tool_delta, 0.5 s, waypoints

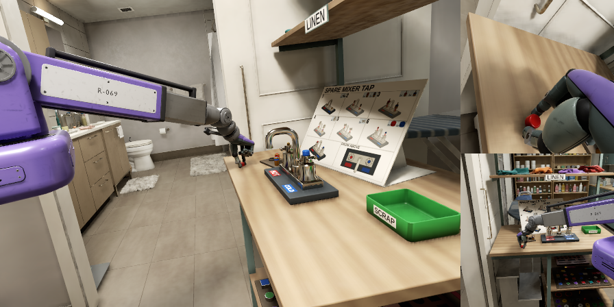R 10 289 1067, 0 100 0, 62 0 78, 0, tips 15 33 122, 16 63 122, 7 32 70, -8 28 65, -17 31 56. Base. Camera 304, -3 22 97, 99 13 0

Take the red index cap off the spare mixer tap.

R499500501500500500509t499491500i499508501m500500502r500500502l501500503 B500500500
